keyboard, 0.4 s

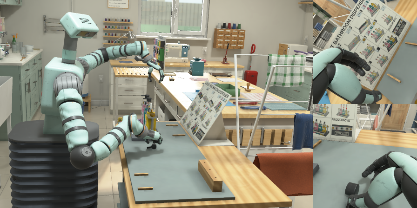R 15 581 1609, 4 74 67, 100 1 -7, 26, tips 13 13 105, 13 66 105, 5 37 62. L 10 358 2016, 0 100 0, -98 0 18, 39, tips 13 -13 104, 20 -65 105, 5 -65 105. Base. Camera 631, 1 24 97, 100 -5 0

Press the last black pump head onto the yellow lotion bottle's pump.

R> d1 f21 w19 q1 x11 thumb 0 3 0 index 0 -4 0
